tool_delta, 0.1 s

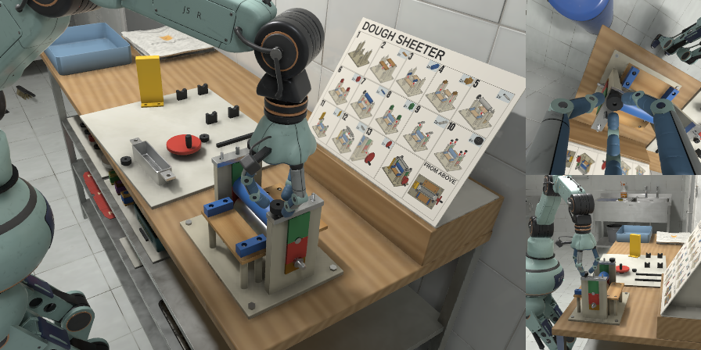R 37 448 594, -1 100 1, -48 -1 88, 29, tips 0 -23 146, 20 11 146, -20 11 146. Base. Camera 660, 1 56 83, 100 -2 0

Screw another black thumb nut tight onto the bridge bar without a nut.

R500500507500500454492t500504500i496498500m504498500 B500500500
